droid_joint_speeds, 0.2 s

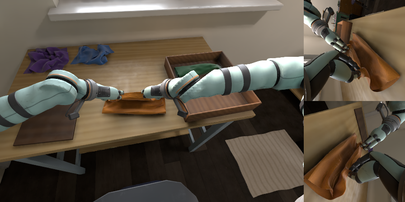R joints 85 65 -86 125 47 -46 30, 504 -90 48, 49 -9 -87, 21 98 2, 0, tips 13 36 103, 18 47 105, 3 47 104. L joints 62 52 -53 114 78 -56 -21, 519 51 51, 50 -8 -86, 11 99 -3, 0, tips 13 -36 102, 18 -47 104, 3 -46 104. Torso joints 154. Base. Camera 200 -16 491, 53 -14 -84, -18 -98 5

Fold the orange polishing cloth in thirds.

[-0.28, -0.05, 0.12, 0.22, -0.48, -0.39, 0.35, 1.00, 0.000, 0.000, 0.000, 0.000, 0.000, 0.000, 0.000, 0.000, 0.000, -0.27, 0.03, 0.04, 0.28, -0.53, 0.10, 0.14, 1.00, 0.000, 0.000, 0.000, 0.000, 0.000, 0.000, 0.000, 0.000, 0.000, 0.000, 0.000, 0.000, 0.00]
